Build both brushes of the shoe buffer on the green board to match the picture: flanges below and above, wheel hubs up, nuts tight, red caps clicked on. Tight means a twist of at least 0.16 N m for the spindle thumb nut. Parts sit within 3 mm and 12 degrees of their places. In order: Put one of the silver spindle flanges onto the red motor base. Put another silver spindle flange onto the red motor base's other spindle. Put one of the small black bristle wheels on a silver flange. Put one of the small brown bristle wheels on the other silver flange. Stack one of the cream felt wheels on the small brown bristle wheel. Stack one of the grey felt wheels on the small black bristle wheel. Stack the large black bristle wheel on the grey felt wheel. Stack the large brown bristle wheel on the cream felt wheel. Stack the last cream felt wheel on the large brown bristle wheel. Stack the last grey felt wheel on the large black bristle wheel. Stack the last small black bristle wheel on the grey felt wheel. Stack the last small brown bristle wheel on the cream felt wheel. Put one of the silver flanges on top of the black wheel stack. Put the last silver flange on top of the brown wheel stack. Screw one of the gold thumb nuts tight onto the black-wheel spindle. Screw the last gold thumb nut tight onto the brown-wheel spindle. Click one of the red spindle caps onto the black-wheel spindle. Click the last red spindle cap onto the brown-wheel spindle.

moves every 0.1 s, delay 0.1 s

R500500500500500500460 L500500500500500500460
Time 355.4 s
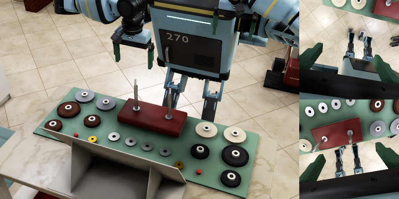C541 R489673501501600499407501536110e429637546 L573657515501600500407501536110e630636476

R499504498501502500460 L496505496501498500460e502501500
R497509496503506500460 L490512490503494500460e505502502
R494516492504510499467 L482521483505489499465e506501502
R491523489506515497500 L476528476506485499500e506500502
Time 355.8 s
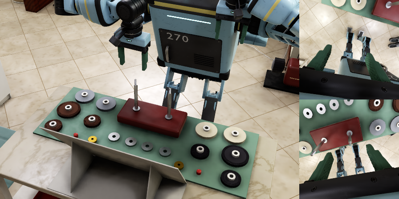C541 R489676500501600502409500542066e430637545 L570660512501600503405500530067e631636476

R490526488506517496500 L472532472507484499500e500504499
R490527488506517496500e498510499 L471534471507483500500e493514494
R490527488506517496500e497517499 L471535471507483500500e489521491
R491525487505517495500e497518499 L471534471507483501500
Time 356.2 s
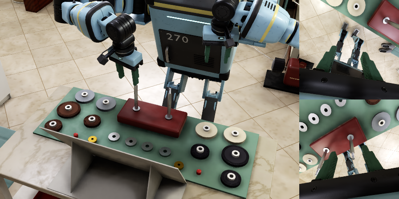C541 R484687494508599511423500563054e429643544 L559675500501599514400500506054e631639475

R491528488505517495500e496519500 L470535471507482501500
R491527488504517495500 L470535472507482501500
R492527488504517494500 L470535472507483502500
R492526488503517494500 L470534471506483503500
